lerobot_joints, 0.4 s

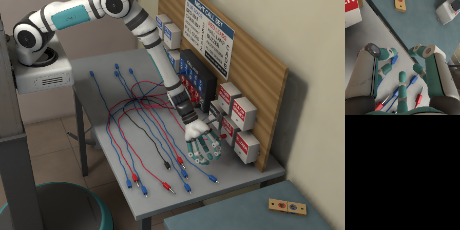R joints 35 57 96 63 -26 73, 562 -474 99, 25 -66 -71, -97 -13 -22, 50, tips 0 -33 146, 31 -10 147, 19 26 147, -20 27 147, -31 -10 146. Torso joints 791. Base. Camera -97 -1507 1201, 35 72 -60, 92 -40 5
{"j1.pos": 35.1, "j2.pos": 56.5, "j3.pos": 96.4, "j4.pos": 62.9, "j5.pos": -26.3, "j6.pos": 73.4, "grip.pos": 31, "thumb_x.pos": 0.0, "thumb_y.pos": -32.9, "thumb_z.pos": 146.4, "index_x.pos": 31.4, "index_y.pos": -9.9, "index_z.pos": 146.9, "middle_x.pos": 19.0, "middle_y.pos": 26.5, "middle_z.pos": 146.8, "ring_x.pos": -19.6, "ring_y.pos": 26.7, "ring_z.pos": 146.8, "little_x.pos": -31.0, "little_y.pos": -10.4, "little_z.pos": 146.4, "t1.pos": 791.0, "forward.pos": 0.0, "left.pos": 0.0, "turn_left.pos": 0.0}

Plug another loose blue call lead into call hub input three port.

{"j1.pos": 36.4, "j2.pos": 63.7, "j3.pos": 89.0, "j4.pos": 61.6, "j5.pos": -25.7, "j6.pos": 73.6, "grip.pos": 31, "thumb_x.pos": 0.0, "thumb_y.pos": -32.7, "thumb_z.pos": 146.0, "index_x.pos": 31.7, "index_y.pos": -10.3, "index_z.pos": 147.5, "middle_x.pos": 18.7, "middle_y.pos": 26.2, "middle_z.pos": 146.2, "ring_x.pos": -19.6, "ring_y.pos": 26.5, "ring_z.pos": 146.9, "little_x.pos": -30.7, "little_y.pos": -10.3, "little_z.pos": 146.0, "t1.pos": 790.9, "forward.pos": 0.1, "left.pos": -0.1, "turn_left.pos": 0.0}
